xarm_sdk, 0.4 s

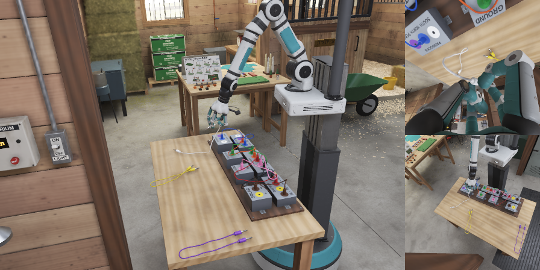R 534 61 225, 34 -6 -94, 88 37 30, 28, tips 0 28 99, 26 -8 109, 13 14 148, -14 14 148, -26 -8 108. Base. Camera 598 1619 891, 0 -91 -42, -100 2 -5
arm.set_servo_cartesian([533.7, 60.8, 225.3, 162.5, 10.0, 109.5])
arm.set_gripper_position(151)
arm.move_thumb(0.0, 27.8, 99.4)
arm.move_index(25.6, -7.9, 108.7)
arm.move_middle(13.0, 13.6, 147.5)
arm.move_ring(-13.7, 14.0, 148.4)
arm.move_little(-25.8, -8.5, 108.4)
base.move(0.0, 0.0, 0.0)

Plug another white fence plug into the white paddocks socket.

arm.set_servo_cartesian([518.3, 33.2, 231.5, 169.0, 8.9, 94.7])
arm.set_gripper_position(71)
arm.move_thumb(0.0, 27.6, 99.8)
arm.move_index(25.6, -8.2, 108.8)
arm.move_middle(8.0, 12.5, 145.5)
arm.move_ring(-8.8, 13.0, 147.2)
arm.move_little(-25.8, -8.4, 108.7)
